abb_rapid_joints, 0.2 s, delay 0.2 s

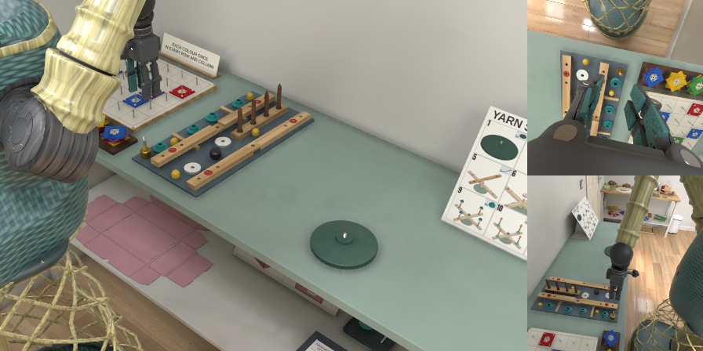R joints 143 -7 52 122 -43 -38 77, 449 177 231, -1 -1 -100, -13 99 -1, 46. Torso joints 686. Base. Camera -237 -1224 1109, 49 63 -60, 80 -60 2
MoveAbsJ [142.5,-6.9,52.2,121.6,-43.5,-37.9,77.5], vmax, fine, tool0;
g_MoveTo 46.0;
Set_torso [686.5];
Set_base [0.0,0.0,0.0];

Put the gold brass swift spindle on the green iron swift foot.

MoveAbsJ [138.4,-14.5,47.3,120.8,-47.7,-28.9,80.6], vmax, fine, tool0;
